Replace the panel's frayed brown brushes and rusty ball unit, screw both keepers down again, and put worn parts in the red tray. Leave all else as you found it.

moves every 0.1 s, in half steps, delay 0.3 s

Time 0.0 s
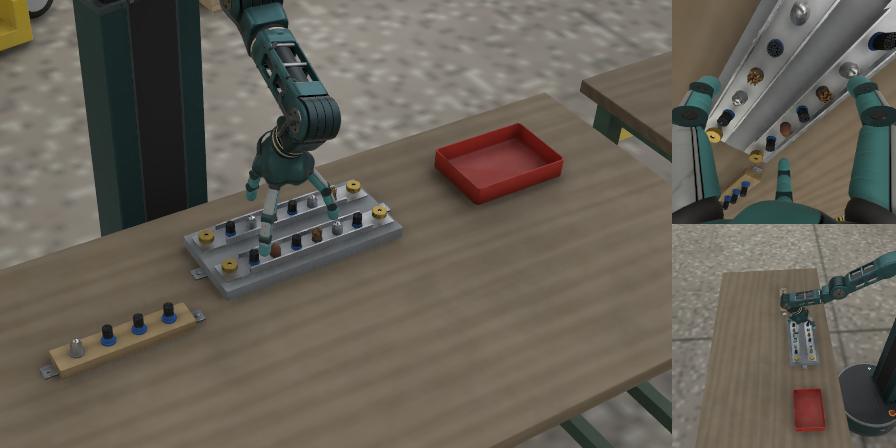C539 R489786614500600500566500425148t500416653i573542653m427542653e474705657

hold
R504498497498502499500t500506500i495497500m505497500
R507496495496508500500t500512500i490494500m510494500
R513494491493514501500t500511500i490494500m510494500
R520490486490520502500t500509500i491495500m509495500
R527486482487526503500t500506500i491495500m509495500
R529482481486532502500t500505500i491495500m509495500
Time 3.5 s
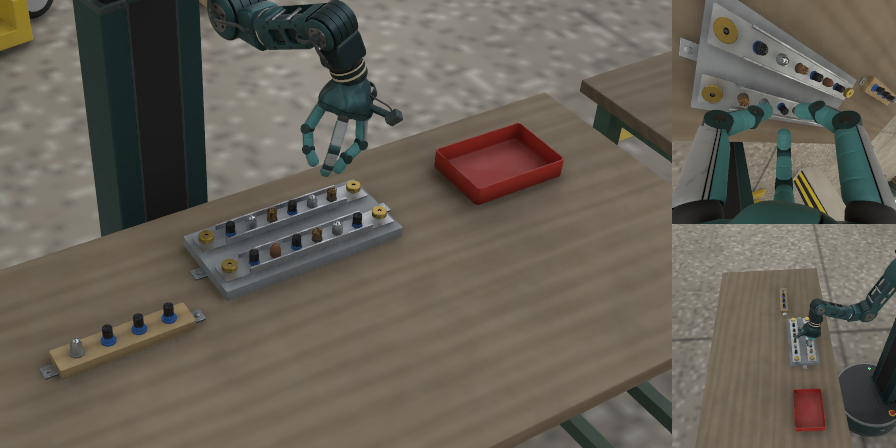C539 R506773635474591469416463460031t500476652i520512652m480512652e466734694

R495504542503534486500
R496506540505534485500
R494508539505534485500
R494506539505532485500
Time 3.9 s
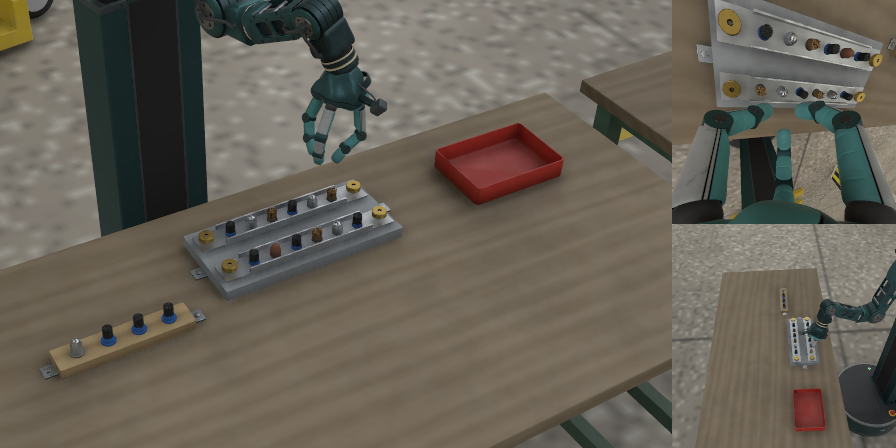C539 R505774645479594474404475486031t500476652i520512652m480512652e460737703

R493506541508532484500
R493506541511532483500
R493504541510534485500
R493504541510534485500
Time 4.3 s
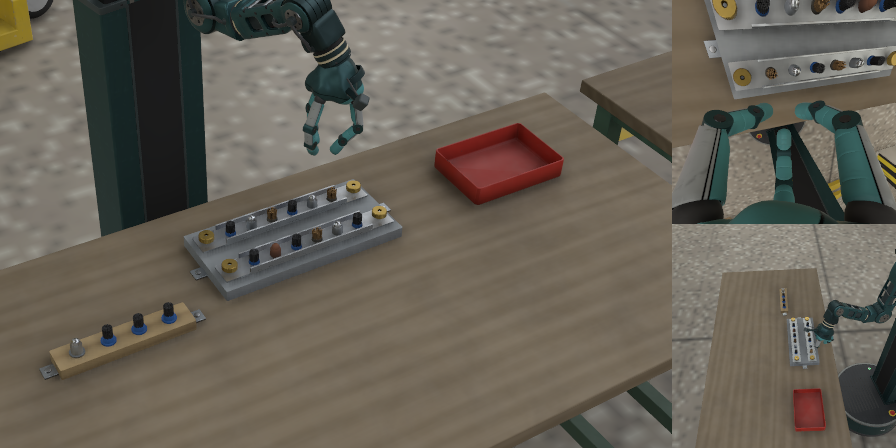C539 R504775654484597483401486509031t500476652i520512652m480512652e454739709

R491504540512530486500
R491502536511526487500
R493500528510520489500
R495500520506516492500
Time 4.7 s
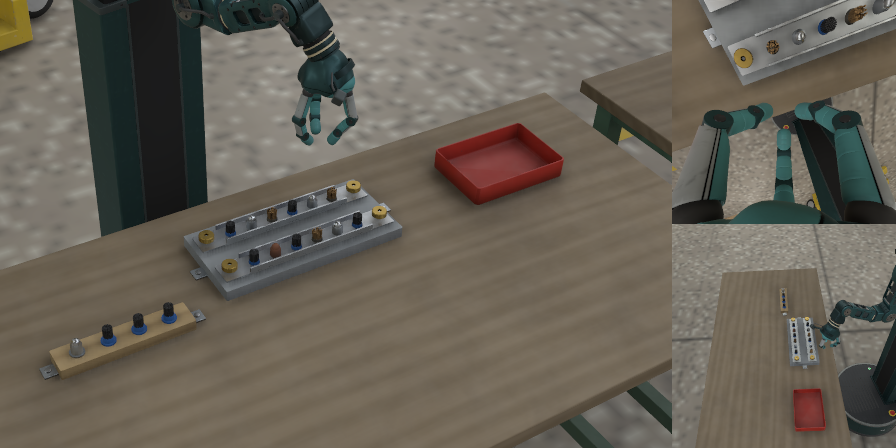C539 R503776663493600493406496532031t500476652i520512652m480512652e448740716

R496500512504510496500
hold
hold
hold
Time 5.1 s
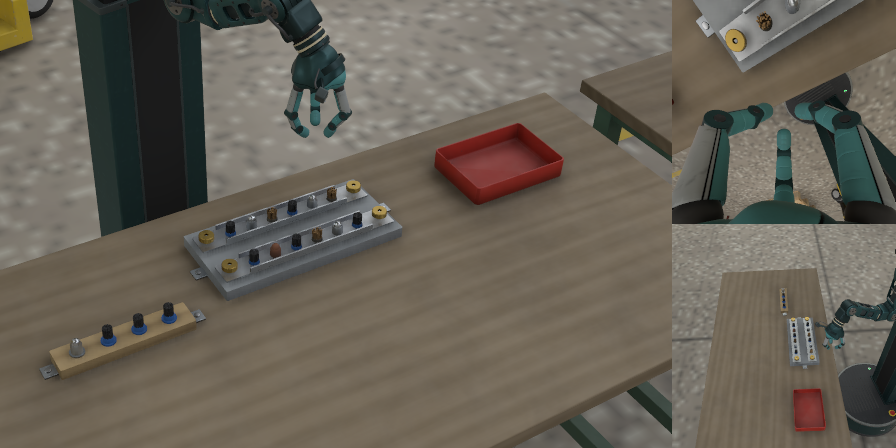C539 R502776668500600500411500545031t500476652i520512652m480512652e443741721

B502500496
B506500487
B513500474
B519499460
R502502495 B525499448
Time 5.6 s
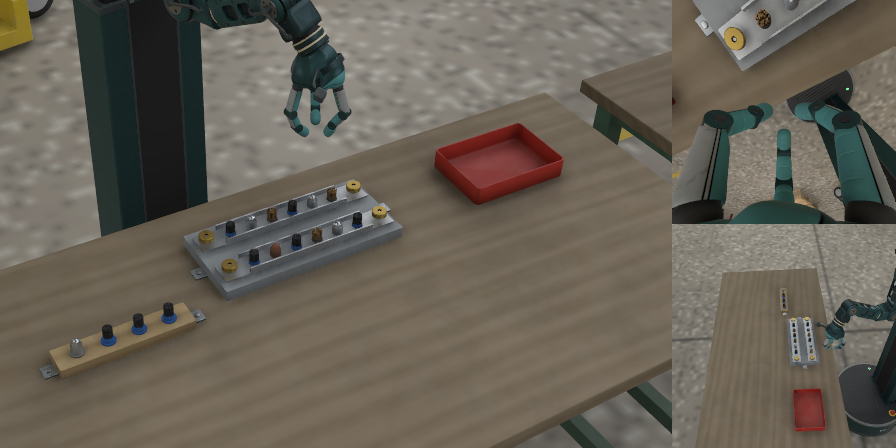C539 R502776669500600500411500546031t500476652i520512652m480512652e443741721

B529498439
B534498432
B536498426
B537497423
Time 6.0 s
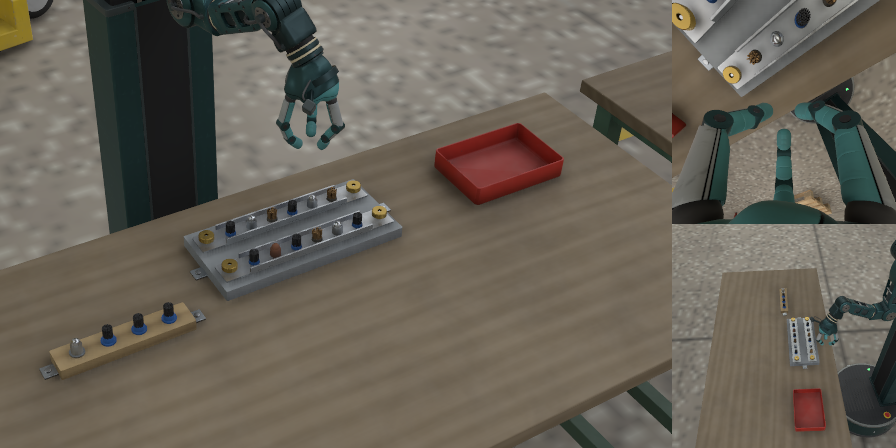C539 R499776656500600500417500555031t500476652i520512652m480512652e446741714

R498500498 B538497421
B537497424
B535498429
B532498435
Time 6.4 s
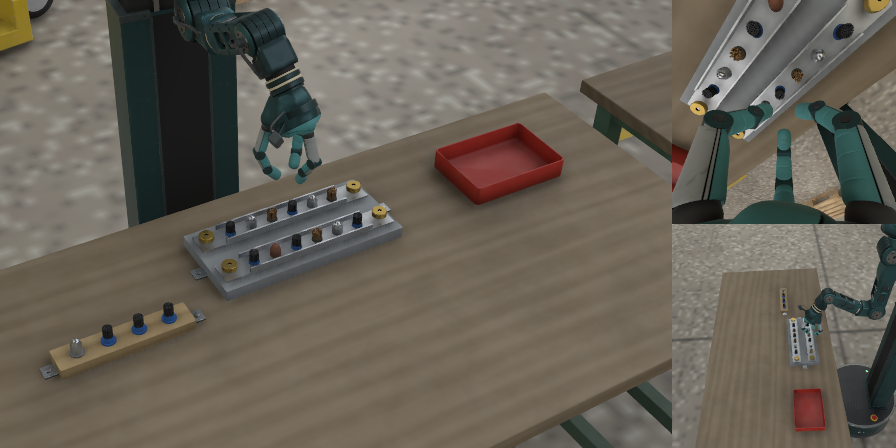C539 R489776631500600500430500571031t500476652i520512652m480512652e450741700

B528498443
B523499452
R500498504 B517499465
B511499478
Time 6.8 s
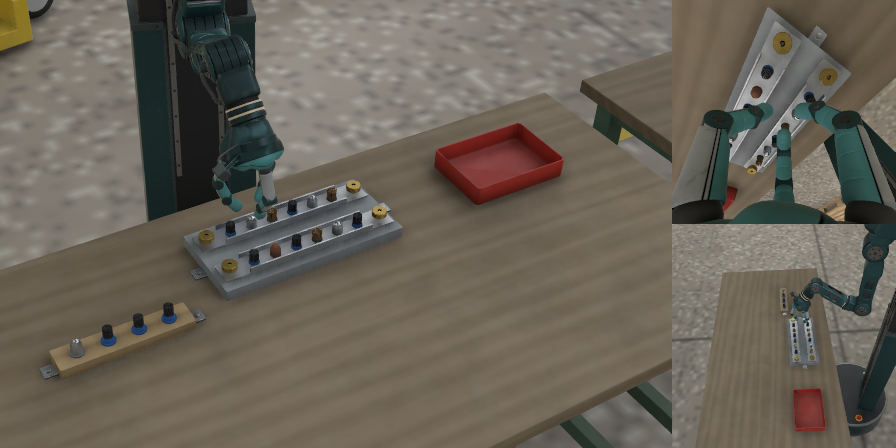C539 R474776608500600500447500585031t500476652i520512652m480512652e451741684

hold
R503498504
hold
hold
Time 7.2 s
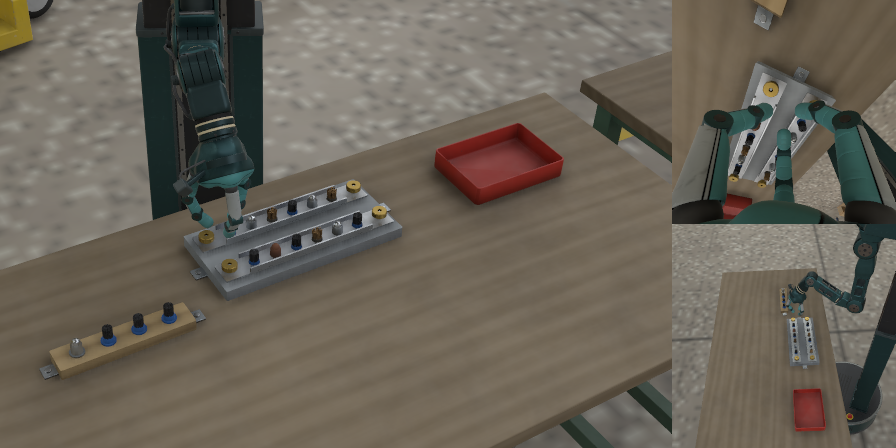C539 R465776598500600500457500590031t500476652i520512652m480512652e450741676

hold
hold
B500500500 E508499
E530495
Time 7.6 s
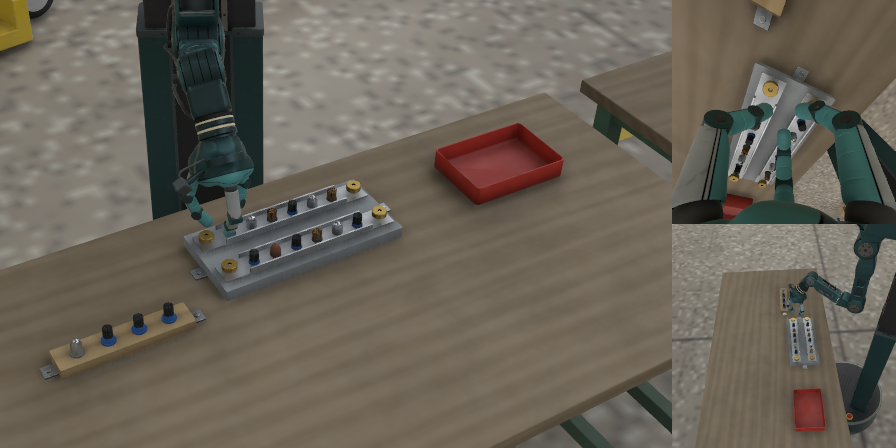C539 R465776599500600500457500590031t500476652i520512652m480512652e450741676

E564489
E598483
E623479
E633477
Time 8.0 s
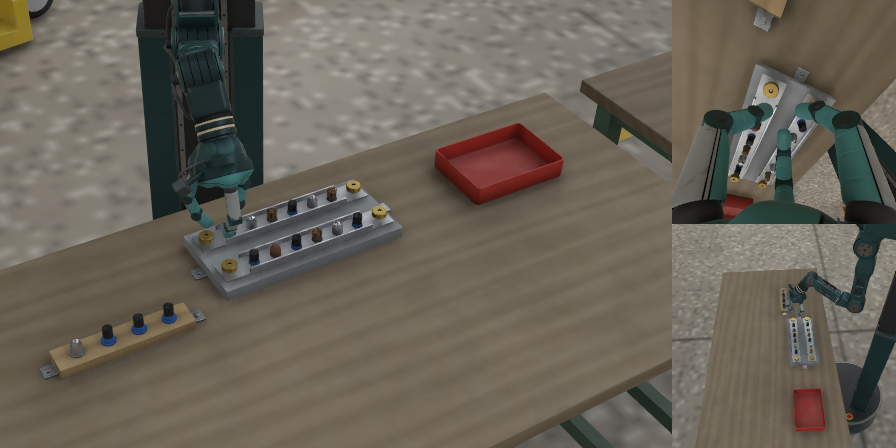C539 R465776599500600500457500590031t500476652i520512652m480512652e450741676

E627478
E605482
E570488
hold
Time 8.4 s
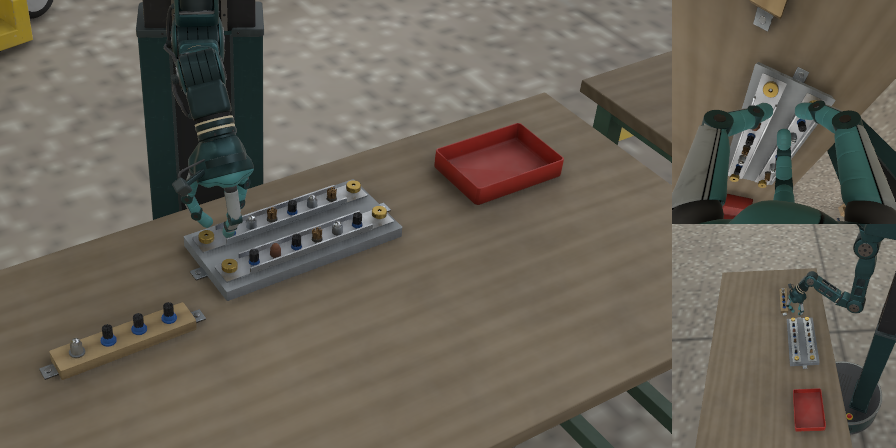C539 R465776599500600500457500590031t500476652i520512652m480512652e450741676

hold
hold
hold
hold
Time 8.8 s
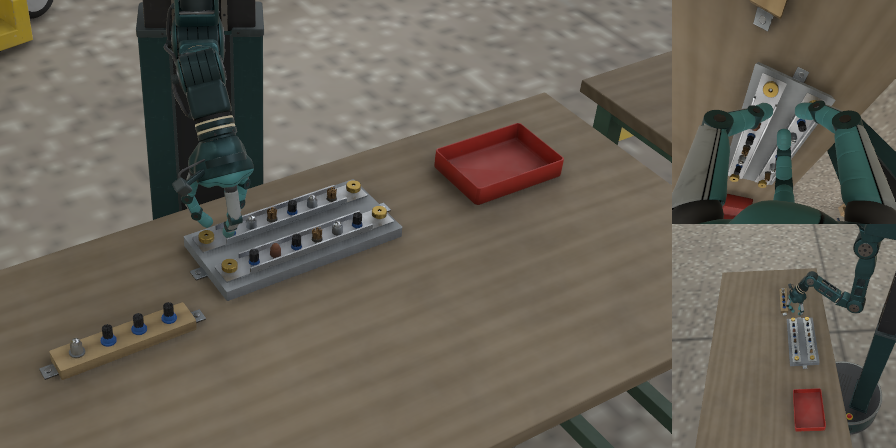C539 R465776599500600500457500590031t500476652i520512652m480512652e450741676

hold
R503514493
R507530485
R511546480
R512554476
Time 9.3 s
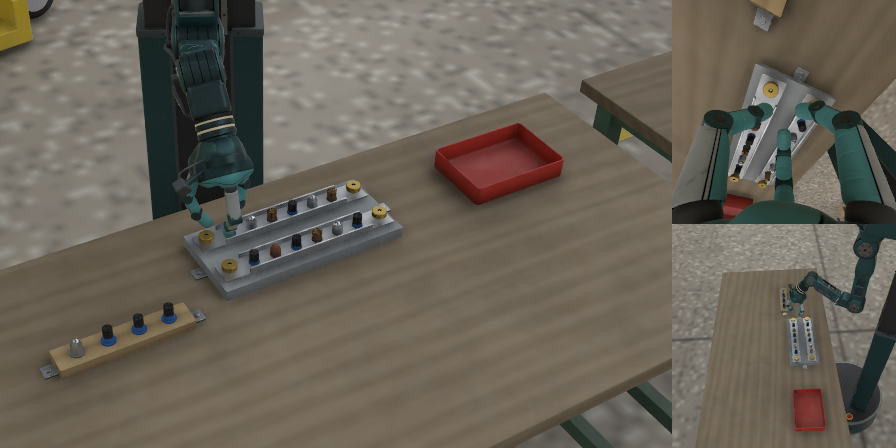C539 R465776599500600500457500590031t500476652i520512652m480512652e450741676

R511556480
R506550487
R501538496
R500522500
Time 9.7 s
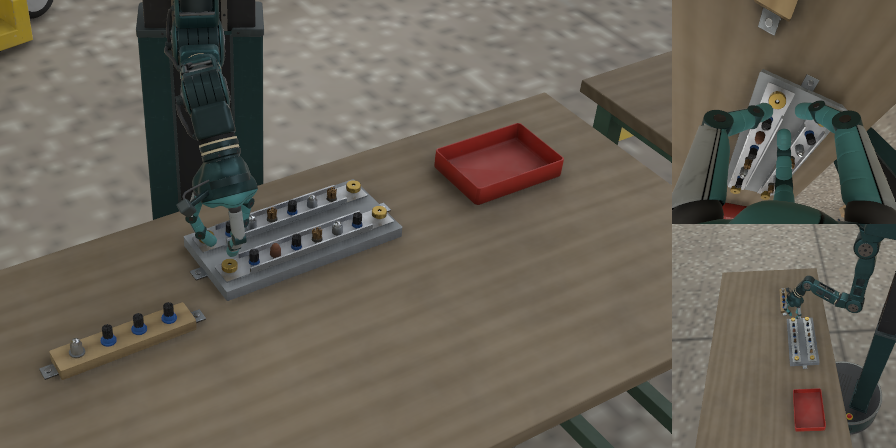C539 R467783596500600501457500590031t500476652i520512652m480512652e450741674

R500510500
R500504500
hold
Rt500503500i498499500m502499500
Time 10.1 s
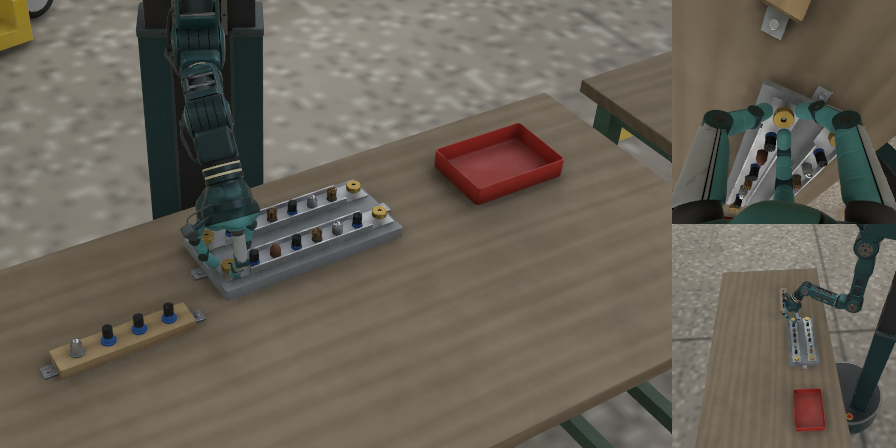C539 R468793593500600500457500590031t500476652i520512652m480512652e450741674

Rt500505500i496498500m504498500
Rt500505500
Rt500505500i496498500m504498500
Rt500500499i496498500m504498500
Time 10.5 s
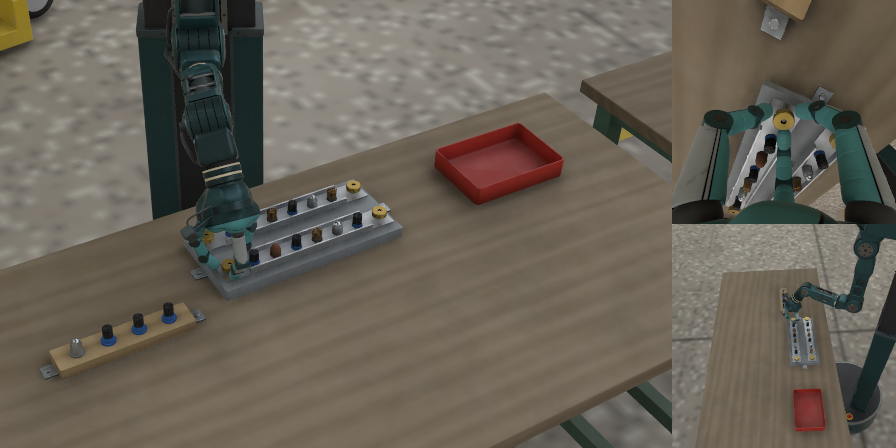C539 R468793593500600500457500590030t500477652i520512652m480512652e450741674

Rt500501500i498499500m502499500
Rt500506498i494497497m506496497
Rt500512495i488493493m512493493
Rt500515493i484491490m516491490
Ri485491491
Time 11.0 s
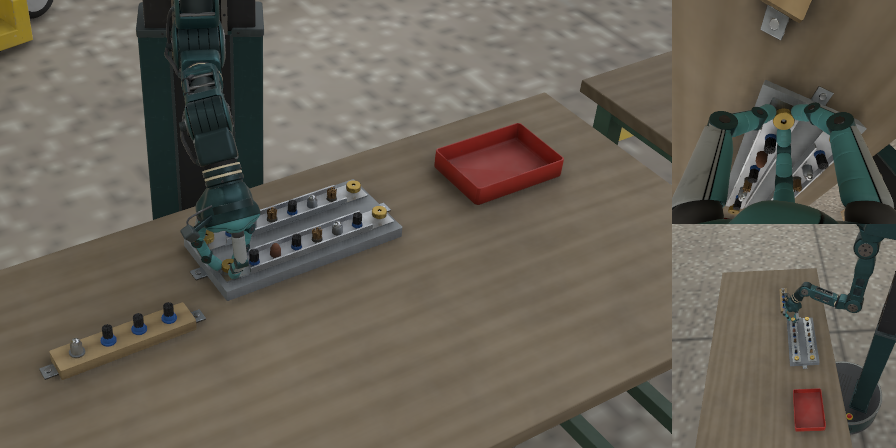C539 R468793593500600500457500590022t500480653i516509653m484510653e450741674

Rt500513494
Ri486492492
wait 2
Rt500519490i479487486m522487485
R502500501500494500500t500522488i475485483m526484482
R502500501500460500500i474485482m527484481
R500500503500420500500t500522488
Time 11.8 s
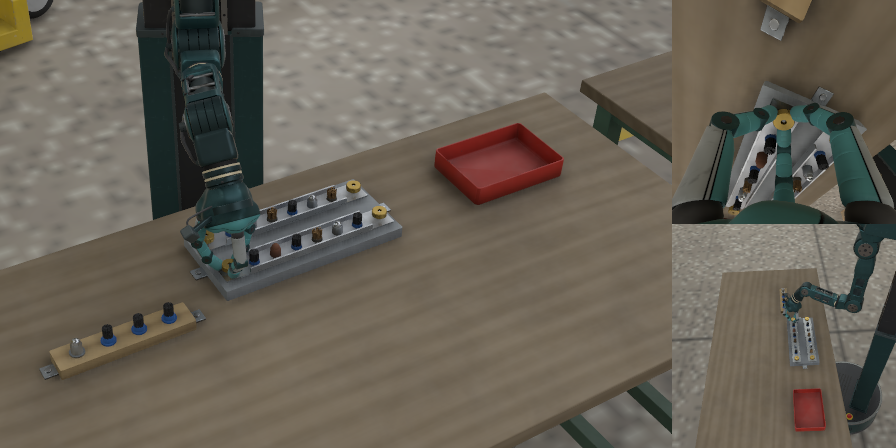C539 R468794593500600500457500590018t500482652i515509652m485509652e450741674

R500500503500396500500
R500500503501386498500
R499500502501384498500
R499498502501386498500t500519490i478487486m523486485
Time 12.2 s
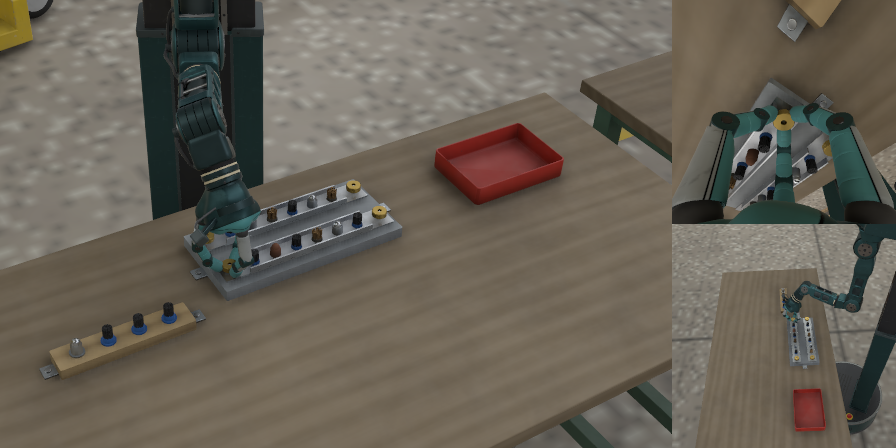C539 R468794593500600500434500575017t500483652i514508651m485509651e450741672

R500498500500420500500t500508496i490494495m510494495
R500498500500464500500t500499500i500500501m500500501
Rt500499500i501501500m499500500
R500500500502504501500t500499500i501501500m499501500
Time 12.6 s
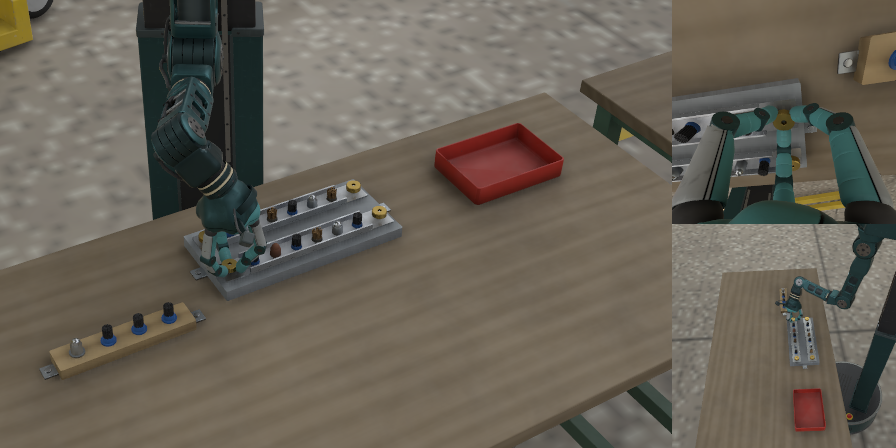C539 R468794593500600500400500503018t500483652i514508651m485509652e450739660

R498502499502540501500t500498500i501501499m499501499
R498500499500584500500t500497499i502501499m498501499
R499500502500610500500m498501499
R500498503500614500500t500499500
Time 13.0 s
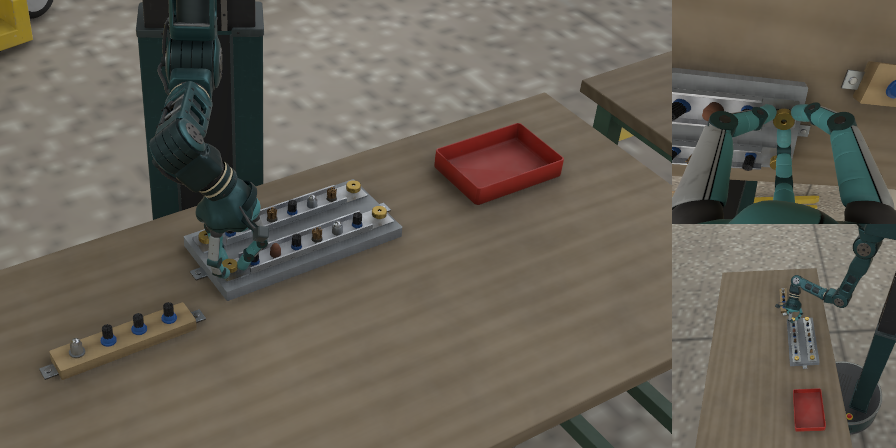C539 R468793593500600500401500488022t500481652i517510652m483510652e450739657

R502498501499614502500
R503500500499610502500t500499501i501501501m499501501
R503500497497578500500t500504500i498499501m504498501
R501500498t500504500m507496501
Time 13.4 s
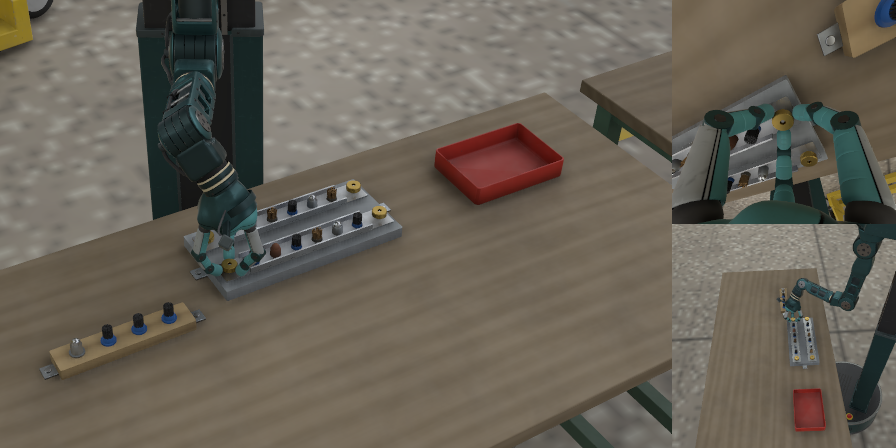C539 R468794593500600501416499554027t500478652i518510651m481511651e450740668

Rt500505500i497498500m504498500
R499500502500500500500t500504500i496498500m499501499
R500500500500472500500t500501500i499499500m502499499
R499502502500430500500t500509496i488493494m515491493
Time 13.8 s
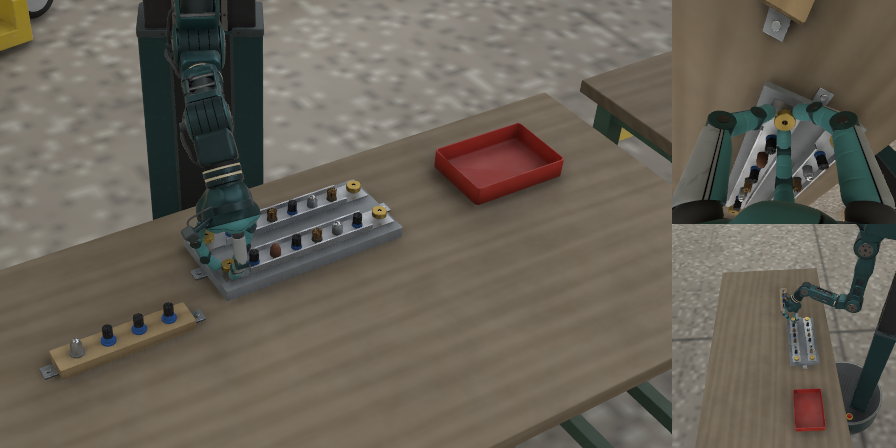C539 R468793593500600500457500590024t500481652i518510652m482510653e450741674

R500502500501400498500t500513493i484491490m520488490
R500500500501390498500t500515492i482490489m521488489
R500500497500386500500t500517491i480489488m522487487
R500500497500384500500t500520489i478487485m524486484
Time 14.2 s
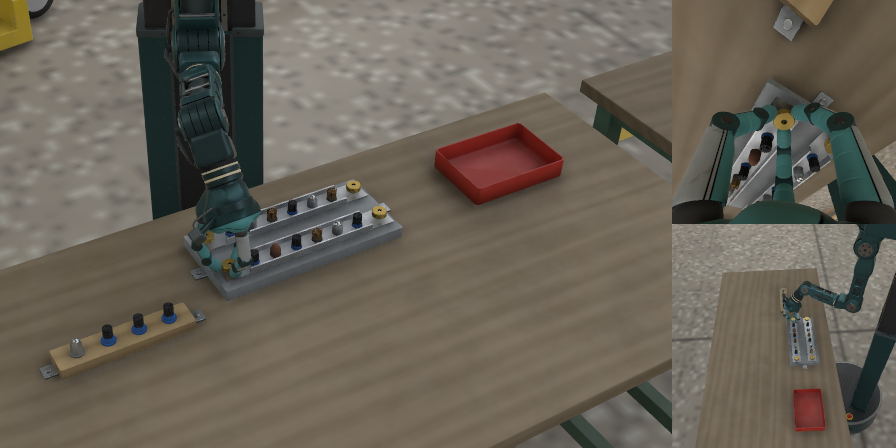C539 R468793593500600500437500578020t500482653i516509652m483510652e450741672

R501498498500408500500t500510495i488493493m513493493
R501498498500452500500t500499500i501500500m500500501
R501498498500486500500m499500500
Rt500498500i502501500m499501500
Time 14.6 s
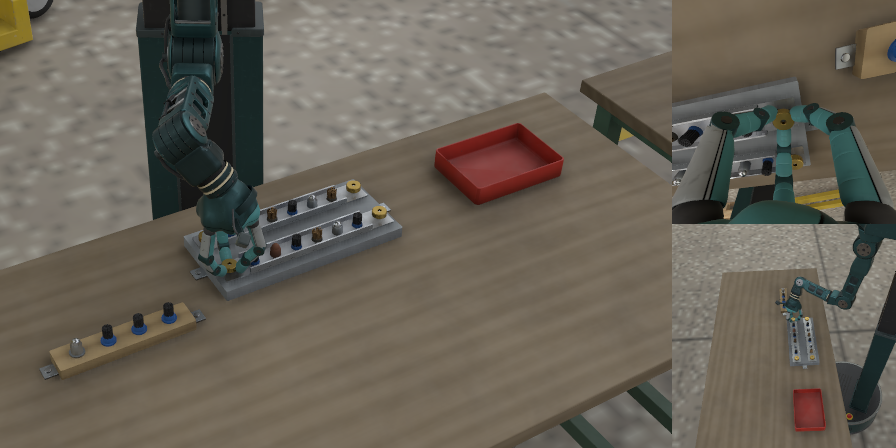C539 R468794593500600500400500508018t500482652i515508651m485509652e450740660

R500500500500526500500t500498500m499501499
R498502499500572500500t500497500i502501500m498501499
R500502500500604500500i502501500m498501499
R502500501500614500500
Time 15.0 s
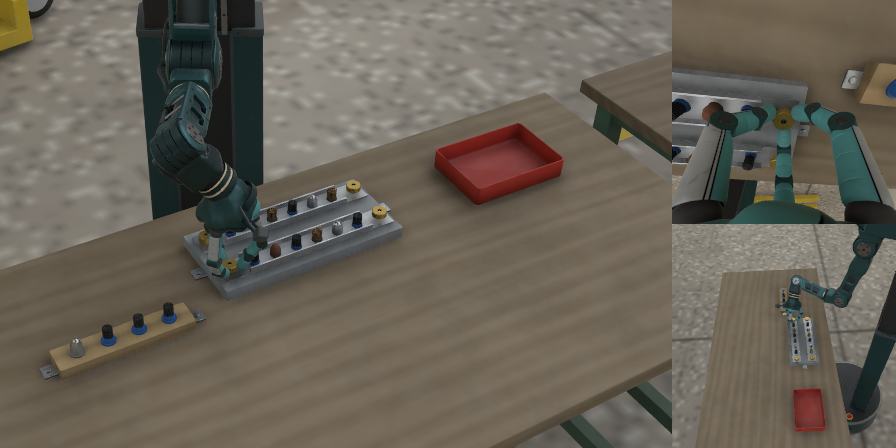C539 R468793593500600500401500487022t500481652i516509652m483510653e450739656

R500498503499614502500t500499500
R499500502499612502500t500499500i502501500
R501500498497590500500t500505500i497498501m503498501
R501500498498546499500t500505500
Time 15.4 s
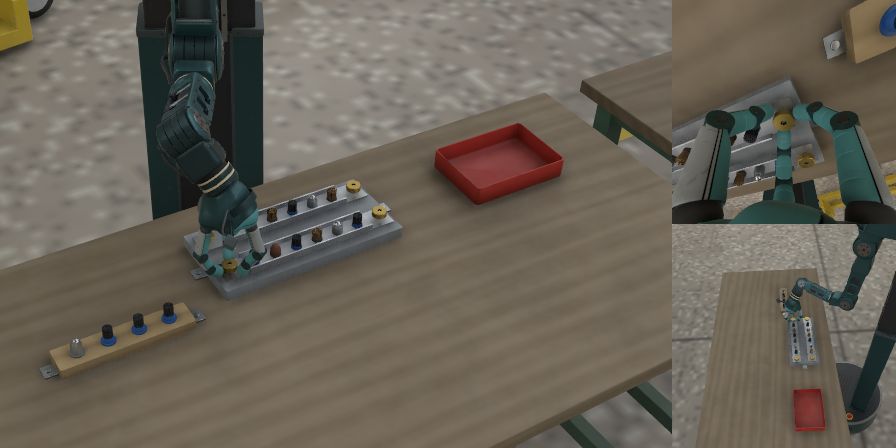C539 R468794593500600501413500549027t500478652i518511652m481511652e450740667

Rt500505500
R500500500500502500500t500504500i495497500m505497500
R502500501500482500500t500505498i492496496m508495496
R500502503500442500500t500511494i485491491m516491491
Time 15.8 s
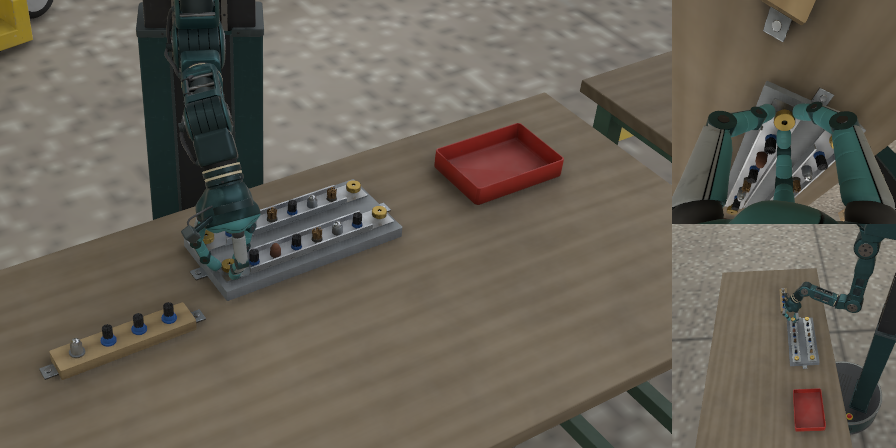C539 R468793593500600500456500590024t500481652i517510653m482510653e450741674

R499502502502408501500t500515492i480488487m520488487
R500500500500392500500t500517491i479488486m521488486
R500500500501386498500t500519490i476486484m524486484
R499498502501384498500t500521488i474485481m527484481
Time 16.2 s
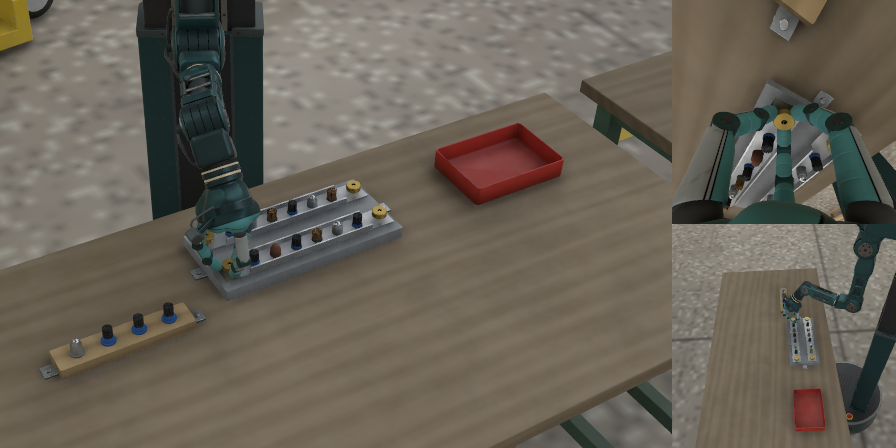C539 R468793593500600500442500581019t500482652i515509653m484509653e450741673

R499498502501398498500t500514493i482489489m519489489
R497498500500438500500t500503499i496497498m505497498
R497498500t500499500i501500500m499500500
Rt500499500i501501500m499501500
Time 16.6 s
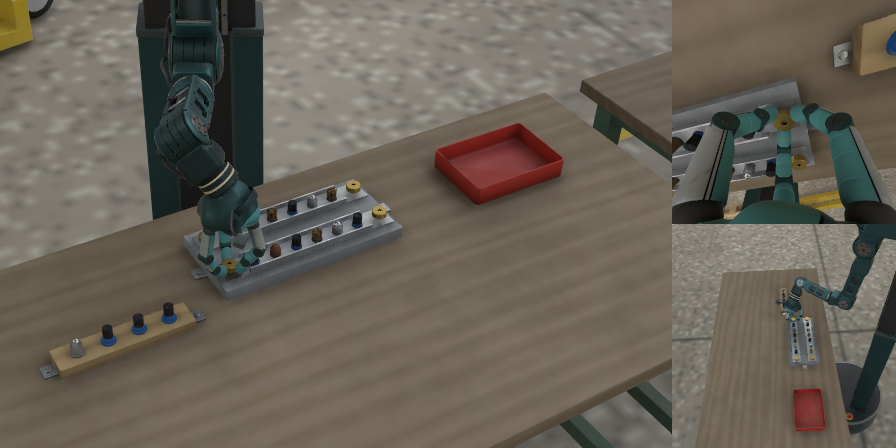C539 R468794593500600500403500525018t500483652i514508652m484509652e450740661

R497500500500516500500t500498500i502501500m499501500
R498500499500558500500i502501500m498501500
R500500500500596500500t500497499i503502499m497502499
R502500501500612500500i502501500m498501500
